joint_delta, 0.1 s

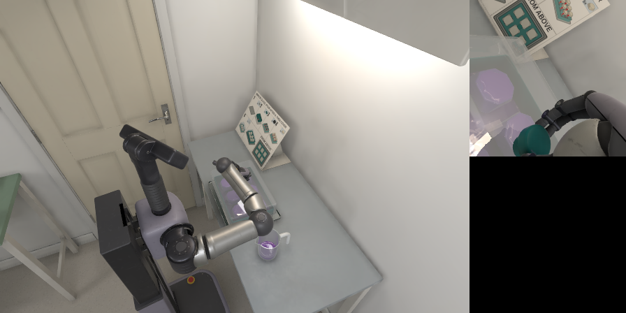R joints 91 9 97 106 -124 -94 85, 436 144 141, 0 0 -100, 99 15 0, 28, tips 14 16 105, 20 57 106, 6 57 105, -9 36 47. Torso joints 752. Base. Camera 62 -624 1099, 30 67 -68, 90 -43 -3

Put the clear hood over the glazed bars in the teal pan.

R495501492503494505505485t501515497i499492498m499494498r500500500 B500500500
